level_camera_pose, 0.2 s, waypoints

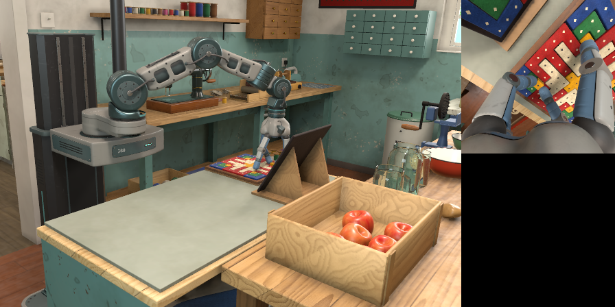R 168 460 1507, 0 100 0, -77 0 64, 13, tips 0 -16 158, 104 0 153, 0 16 158, -103 0 153. Base. Camera 507, 1 28 96, 100 -3 0
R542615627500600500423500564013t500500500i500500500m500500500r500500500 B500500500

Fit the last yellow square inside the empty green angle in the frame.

R542615627500600500423500564019t500496500i498500501m500504500r502500501
